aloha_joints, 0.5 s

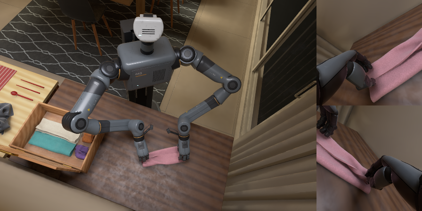R joints 74 60 -124 127 -4 -71 130, 468 -128 841, 21 -2 -98, 98 -5 21, 0, tips 15 47 120, 25 59 126, 6 53 123, -13 50 121. L joints 66 59 -105 118 10 -55 104, 518 87 840, 7 -1 -100, -99 15 -7, 30, tips 17 -24 124, 26 -70 125, 6 -70 125, -15 -70 121. Torso joints 681. Base. Camera 721 -223 2074, -41 21 -89, 31 95 8
[1.154, 1.027, -1.827, 2.064, 0.181, -0.964, 1.817, 0.31, 0.017, -0.024, 0.124, 0.026, -0.070, 0.125, 0.006, -0.070, 0.125, -0.015, -0.070, 0.121, 1.294, 1.052, -2.160, 2.221, -0.073, -1.241, 2.265, 0.00, 0.015, 0.047, 0.120, 0.025, 0.059, 0.126, 0.006, 0.053, 0.123, -0.013, 0.050, 0.121, 0.681, 0.000, 0.000, 0.000]

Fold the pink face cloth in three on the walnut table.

[1.147, 1.023, -1.827, 2.054, 0.174, -0.960, 1.818, 0.31, 0.017, -0.023, 0.124, 0.025, -0.070, 0.125, 0.006, -0.070, 0.125, -0.015, -0.070, 0.121, 1.294, 1.053, -2.160, 2.221, -0.073, -1.240, 2.265, 0.00, 0.021, 0.068, 0.109, 0.023, 0.038, 0.116, 0.006, 0.046, 0.120, -0.013, 0.051, 0.121, 0.682, 0.000, 0.000, 0.000]
